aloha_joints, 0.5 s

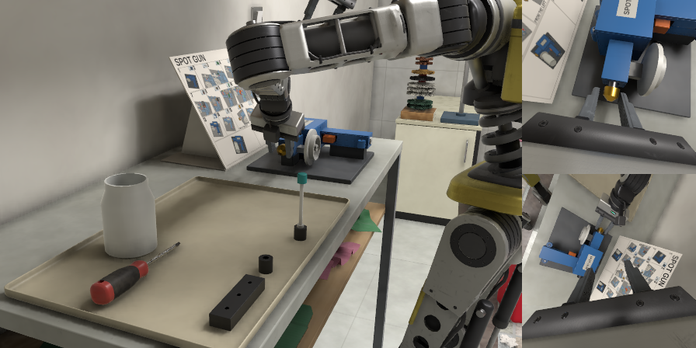R joints 101 23 -73 96 98 -85 -74, 441 19 334, 18 39 -90, 44 79 43, 54. L joints 75 60 -98 115 75 -39 -16, 439 144 62, 31 -49 -81, -93 -33 -15, 34. Torso joints 467. Base. Camera -328 1050 391, 64 -70 -31, -74 -68 1
[1.310, 1.044, -1.710, 2.000, 1.301, -0.677, -0.282, 0.31, 1.760, 0.396, -1.266, 1.684, 1.702, -1.487, -1.296, 0.49, 0.467, 0.000, 0.000, 0.000]

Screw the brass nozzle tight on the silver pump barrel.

[1.129, 0.811, -1.417, 1.375, 2.182, -1.269, -0.699, 0.31, 1.761, 0.397, -1.265, 1.685, 1.703, -1.487, -1.295, 0.49, 0.466, 0.000, 0.000, 0.000]
